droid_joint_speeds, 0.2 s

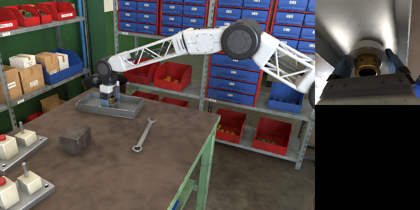R joints 1 44 15 55 0 67 -1, 1163 -23 911, 0 0 -100, 0 -100 0, 86. Camera 434 1012 1506, 37 -82 -44, -91 -42 3

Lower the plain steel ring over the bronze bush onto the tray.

[0.00, 0.02, 0.02, 0.01, 0.00, -0.05, 0.00, 0.20]
